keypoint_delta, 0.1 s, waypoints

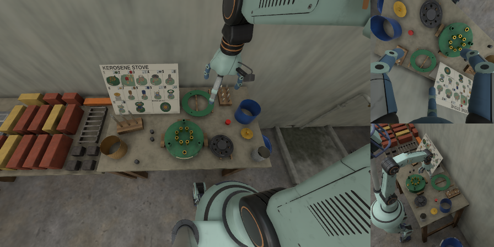R 125 378 352, 0 100 0, -100 0 -7, 124, tips 0 -70 147, 61 35 147, -61 35 147. Base. Head 0 62. Camera 747, 0 89 46, 100 0 0

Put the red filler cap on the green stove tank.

R521538507477500504522500496t500508500i487493500m513493500 B500500500 E496495
